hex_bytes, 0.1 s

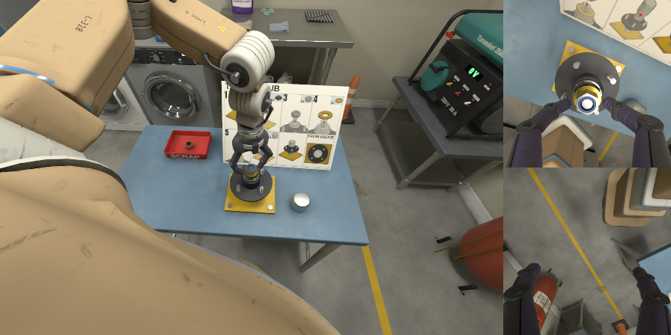R 518 294 -95, 0 100 0, -81 0 58, 126, tips 0 -74 146, 0 74 147. L -3 468 339, 0 100 0, 94 0 35, 44, tips 0 30 146, 0 -30 146. Base. Head 36 54. Camera 629, 0 81 59, 100 0 0

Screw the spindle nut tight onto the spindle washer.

8008008008008008000008008008008008008008047FF802800800800A6C800800800800800800800800800800800
